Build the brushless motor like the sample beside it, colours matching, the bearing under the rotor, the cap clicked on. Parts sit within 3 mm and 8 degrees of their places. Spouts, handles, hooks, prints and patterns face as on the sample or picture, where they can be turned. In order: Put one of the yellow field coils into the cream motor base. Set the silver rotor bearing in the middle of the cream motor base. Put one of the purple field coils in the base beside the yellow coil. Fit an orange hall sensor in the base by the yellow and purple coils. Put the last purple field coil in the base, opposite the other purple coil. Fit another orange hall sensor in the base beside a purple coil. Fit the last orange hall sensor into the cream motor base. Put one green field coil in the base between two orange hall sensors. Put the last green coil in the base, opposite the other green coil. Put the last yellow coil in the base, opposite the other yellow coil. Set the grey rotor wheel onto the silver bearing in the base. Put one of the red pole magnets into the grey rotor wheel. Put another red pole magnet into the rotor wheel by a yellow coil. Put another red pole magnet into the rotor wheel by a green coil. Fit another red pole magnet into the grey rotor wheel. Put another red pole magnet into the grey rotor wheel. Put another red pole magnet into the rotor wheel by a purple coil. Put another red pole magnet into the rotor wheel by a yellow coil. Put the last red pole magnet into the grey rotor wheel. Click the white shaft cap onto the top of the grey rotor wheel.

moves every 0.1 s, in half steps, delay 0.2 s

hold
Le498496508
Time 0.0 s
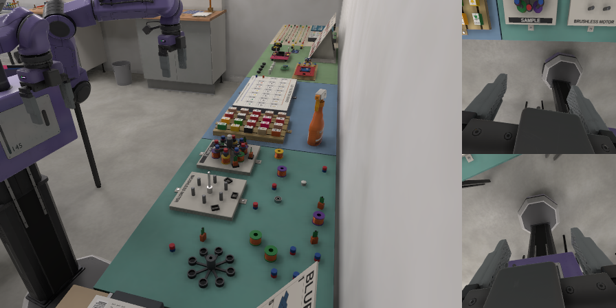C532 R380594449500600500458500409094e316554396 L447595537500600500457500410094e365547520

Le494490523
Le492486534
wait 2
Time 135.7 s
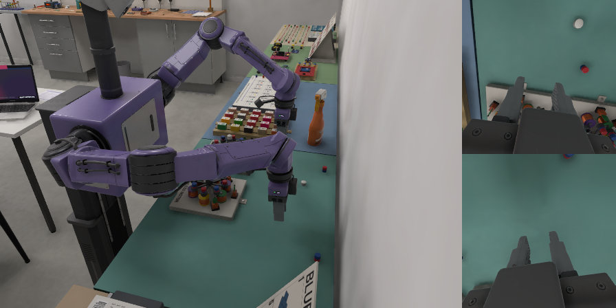C532 R534666425508600498473500404032e459594383 L542650511500600500473500404044e482567562

R592532408497500492500e528558541
R582538417
R559542440498500494500
R536538463
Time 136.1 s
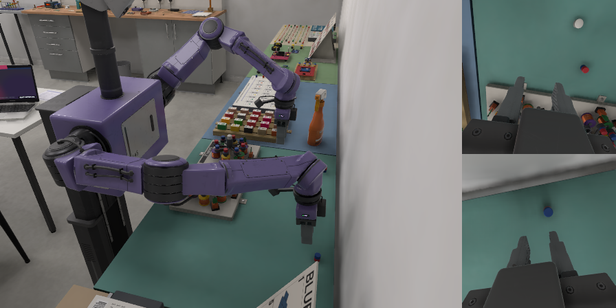C532 R552671407511599497473500404032e465606391 L542650511500600500473500404044e482567562

R517524486
hold
hold
R501500502
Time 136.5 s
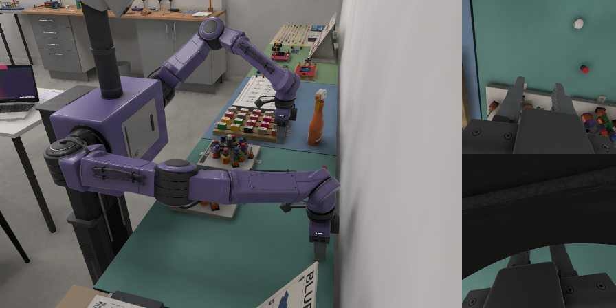C532 R557676402513599497473500404032e467611395 L542650511500600500473500404044e482567562

hold
R500502500
R498508501
R495516503
R495524503
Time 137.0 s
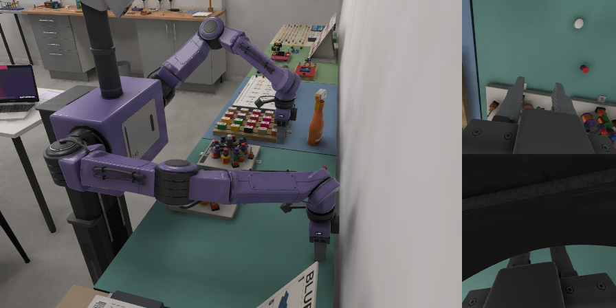C532 R557677402513599496473500404032e467611395 L542650511500600500473500404044e482567562

R497524502
R500518500
hold
hold
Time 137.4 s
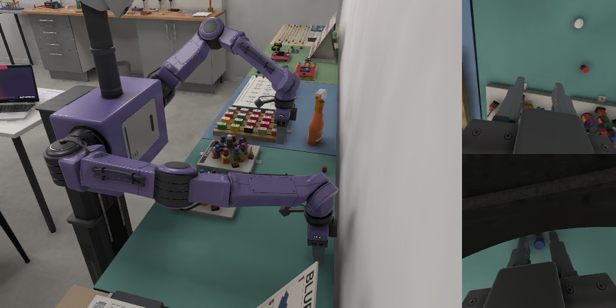C532 R556680403513599496473500404032e466612395 L542650511500600500473500404044e482567562

hold
R498500501500500500468
hold
R500500500
hold
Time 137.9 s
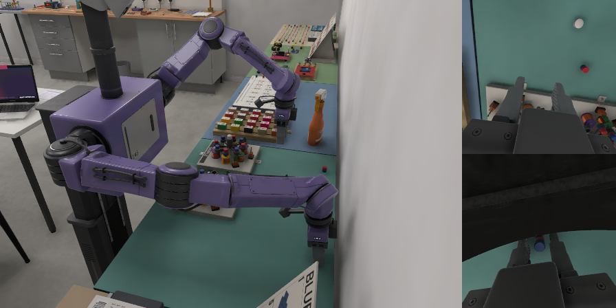C532 R556681403513599496473500404015e467613395 L542650511500600500473500404044e482567562

R500496500
R498486504
R494472509
R476458529
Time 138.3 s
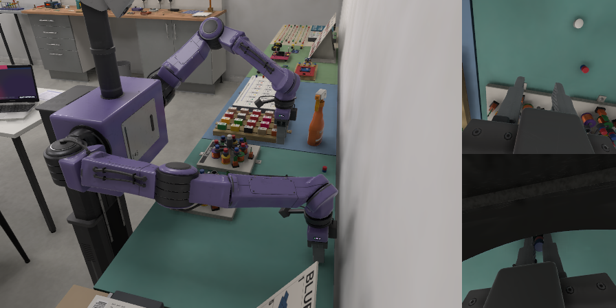C532 R556681403513599496473500404015e467612395 L542650511500600500473500404044e482567562

R456452552
R433454575e471440447
R420462591e469444455
R414466600e473448468
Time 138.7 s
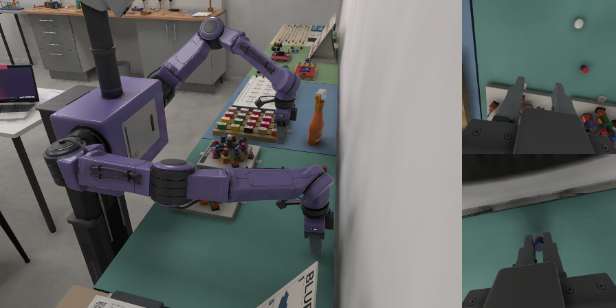C532 R552674409514599496473500404015e463604388 L542650511500600500473500404044e482567562

R411470604e478450481
R411472604e484452494
R411474604e489454505
R410474603e492454513
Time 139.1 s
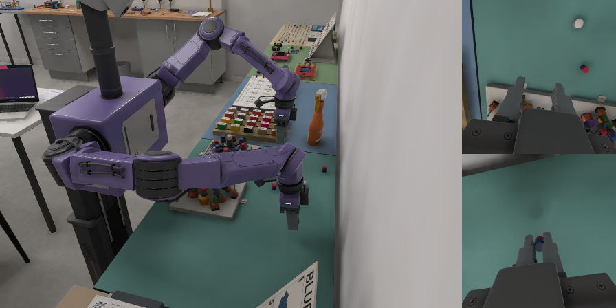C532 R539669423514599496473500404015e460597384 L542650511500600500473500404044e482567562

R410474603e495454521
R411474604e498456528
R411474604e500458536
R411474604e501458543
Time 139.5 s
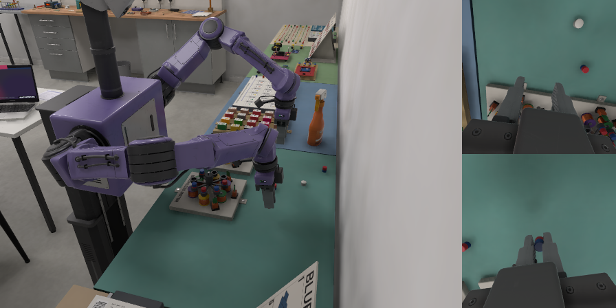C532 R522663443514599496473500404015e458587387 L542650511500600500473500404044e482567562

R411474604e502458549
R411476604e502460557
R413482603e503464561
R419500594e507476563
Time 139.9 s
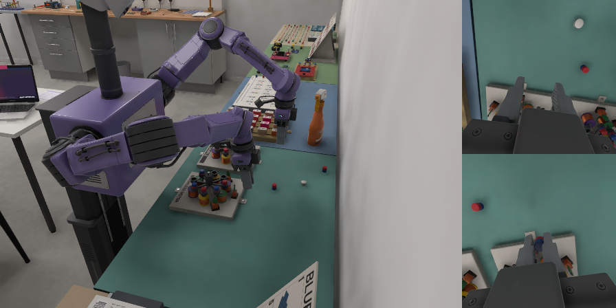C532 R507659461514599496473500404015e458579395 L542650511500600500473500404044e482567562

R430520582e510488561
R452534554e512502545
R474536530e511510526
R491526511
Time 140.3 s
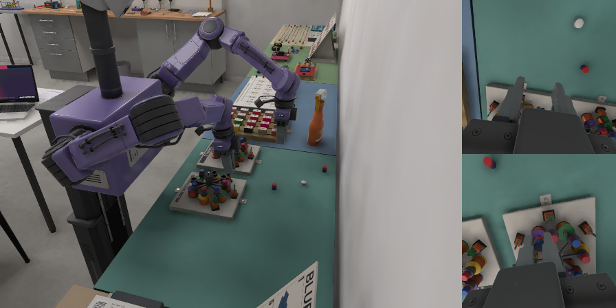C532 R493660477513599496473500404015e460576406 L542650512500600500473500404044e482567562

R497514502
hold
hold
hold
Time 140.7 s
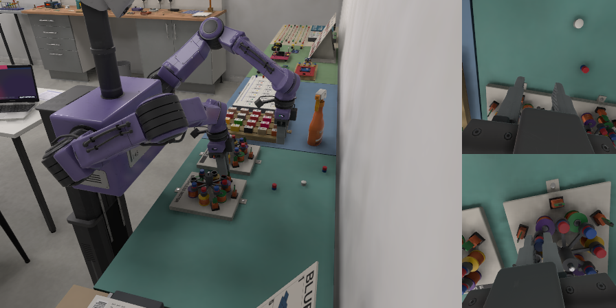C532 R491664480513599496473500404015e461577407 L542650511500600500473500404044e482567562

R500504500
R499506498
R499510498
R499512498
R500518500
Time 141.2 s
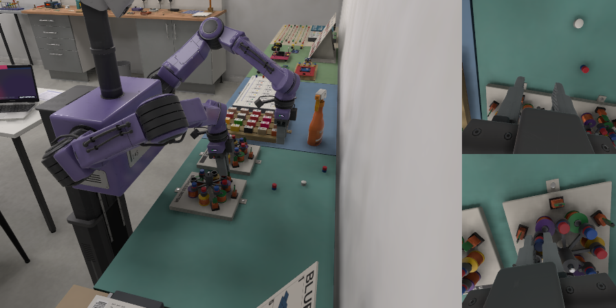C532 R491664480513599496473500404015e461578407 L542650512500600500473500404044e482567562

R500520500
R500516500
hold
hold
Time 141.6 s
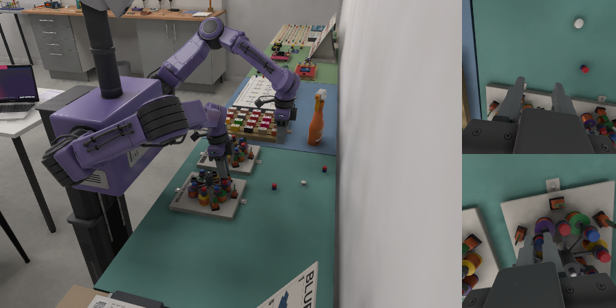C532 R491667480513599496473500404015e461579408 L542650512500600500473500404044e482567562

hold
hold
R502504499
R502500499500500500510
hold
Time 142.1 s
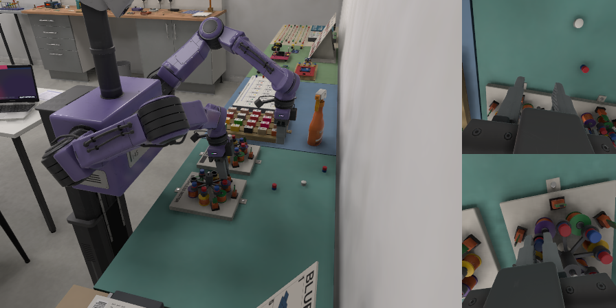C532 R491667480514599496473500404015e462579408 L542650512500600500473500404044e482567562

R500494500 L503500501500500500489
R499476498e495492493 L512502499
R498456497e489484488 L523506499499500498500
R497442478e480476470 L548514496499500496500
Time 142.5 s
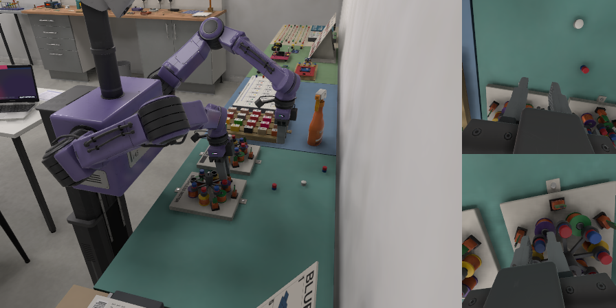C532 R491667479513599496473500404025e461579408 L543650512500600500473500404033e482567562

R494438456499500503500e472474449 L573522494498500494500
R490450422501500504500e464480423 L596530492498500494500
R488464397502500506500e457490401 L612534491499502491500
R484480378502500506500e449500390 L620536491498500489500
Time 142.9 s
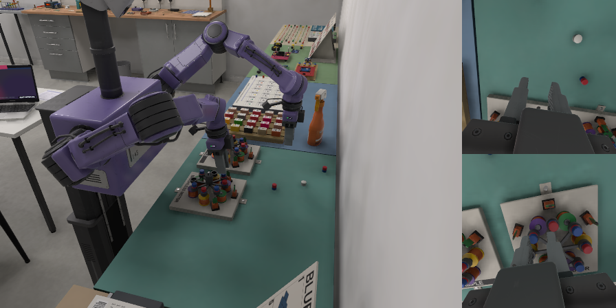C532 R490656473513599497473500404025e457574400 L554654511502600499473500404033e488572557

R483486373500500507540e442508387 L620538491498500489500
R482490372500500507540e435514392 L615548491498500489500
R481490373500500507540e429520396 L606560493498500489500
R482490372500500507529e422524403 L586574494498500489500
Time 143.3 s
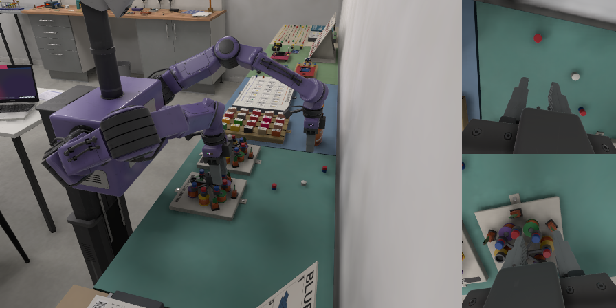C532 R488653454510599498473501404057e450574385 L572659510506600498473500404033e495581549

R482492372501500509500e416528410 L562578494498500489500
R482496372e415534418 L537566497
R481502377500500507500e417538428 L519548499498500494500
R483508398500500507500e431536445 L507526500
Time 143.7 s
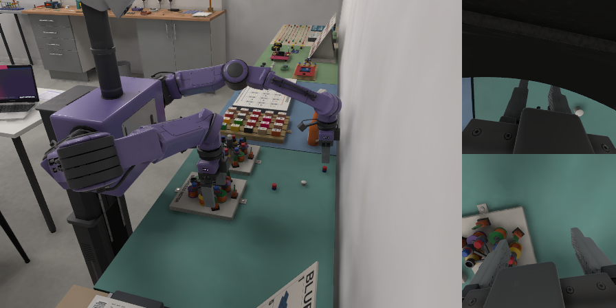C532 R485652432506600499474501404094e437578367 L586672509511599497473500404033e502598538

R487512424e451530463
R494498456499500506500 L501502502
R496484481
R499480496
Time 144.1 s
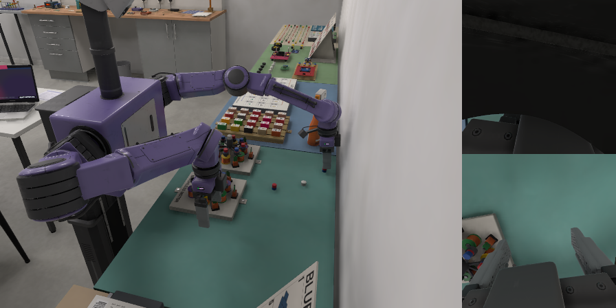C532 R482653415502600500474501404094e423585356 L587676508513599496473500404033e503603536

hold
hold
hold
hold
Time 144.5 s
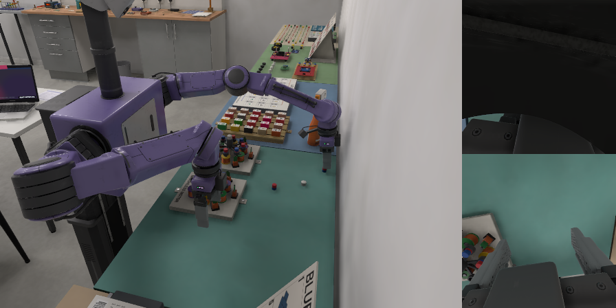C532 R482650414501600500474500404094e422584356 L587676509513599496473500404033e503603536

L497510499
R500500500 L493518500
L493526500
L497524499
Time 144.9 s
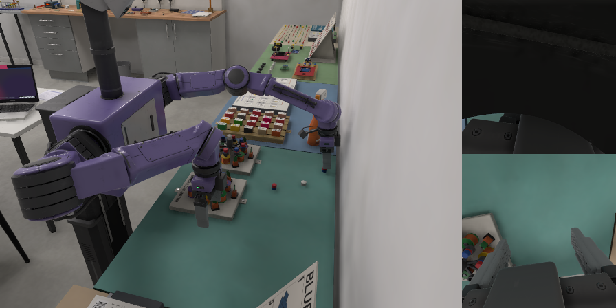C532 R482650414501600499474500404094e422584356 L587678509513599496473500404033e503603537

hold
L500508500
hold
L498502501500500500467
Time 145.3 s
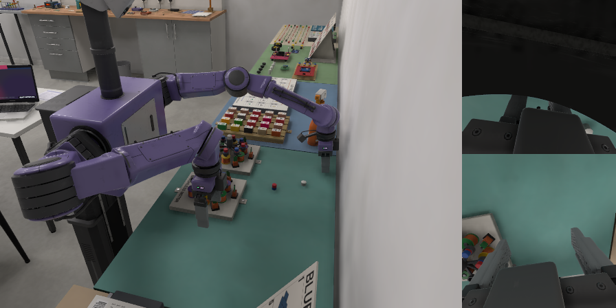C532 R482650414501600499474500404094e422584356 L587681508513599496473500404033e503604537

L500500500
hold
hold
L499498498
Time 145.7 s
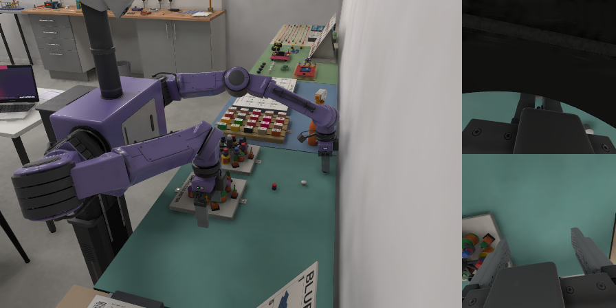C532 R482650414501600499474500404094e422584356 L586681509513599496473500404015e503604537

L496486498
L489472498
L461458493
L427452485
L393458479
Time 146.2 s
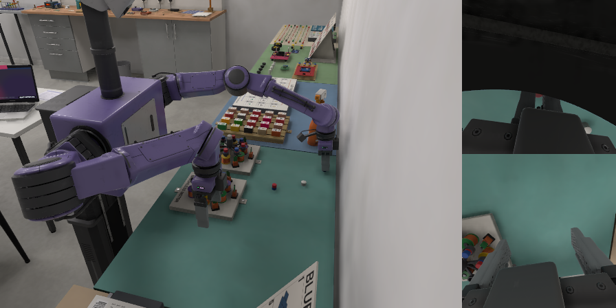C532 R483650414501600499474500404094e422584356 L586679508513599496473500404015e502602537

L372466476
L364474475e451404546
L363478473e450416537
L363480473e449424525
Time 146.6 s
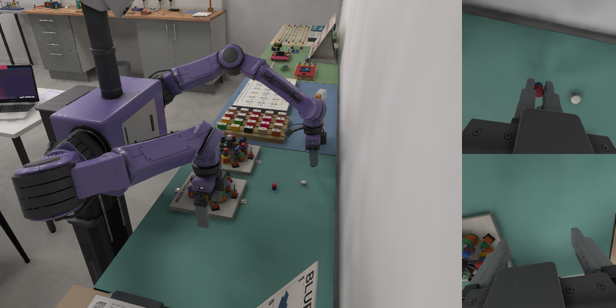C532 R482650414501600499474500404094e422584356 L568671504514599496473500404015e495580548

L361480471e447428515
L361480471e444430507
L361480471e444434500
L363480473e443438495
